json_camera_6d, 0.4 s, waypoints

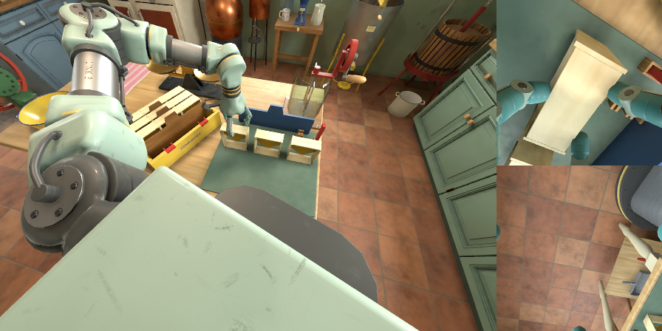R 531 211 182, 0 51 86, -85 -46 27, 142, tips 0 -82 147, 71 41 147, -71 41 147. L -53 -155 654, 0 51 86, -72 -60 36, 56, tips 0 36 146, 32 -18 147, -31 -17 146. Base. Head 32 59. Camera 1402, 0 -51 -86
{"right": {"position": [0.531, 0.211, 0.182], "rotation": [-0.534, 0.728, -0.430, -0.845, -0.460, 0.271], "gripper": 0.142, "thumb": [0.000, -0.082, 0.147], "index": [0.071, 0.041, 0.147], "middle": [-0.071, 0.041, 0.147]}, "left": {"position": [-0.053, -0.155, 0.654], "rotation": [-0.699, 0.613, -0.368, -0.715, -0.601, 0.357], "gripper": 0.056, "thumb": [0.000, 0.036, 0.146], "index": [0.032, -0.018, 0.147], "middle": [-0.031, -0.017, 0.146]}, "base": [0.000, 0.000, 0.000], "head": [0.564, 1.033]}

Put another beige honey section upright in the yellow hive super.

{"right": {"position": [0.531, 0.211, 0.182], "rotation": [-0.534, 0.728, -0.430, -0.845, -0.461, 0.270], "gripper": 0.142, "thumb": [0.000, -0.082, 0.147], "index": [0.071, 0.041, 0.147], "middle": [-0.071, 0.041, 0.147]}, "left": {"position": [-0.081, -0.181, 0.589], "rotation": [-0.627, 0.668, -0.400, -0.779, -0.539, 0.321], "gripper": 0.041, "thumb": [0.000, 0.033, 0.146], "index": [0.026, -0.015, 0.146], "middle": [-0.028, -0.018, 0.146]}, "base": [0.000, 0.000, 0.000], "head": [0.562, 1.033]}
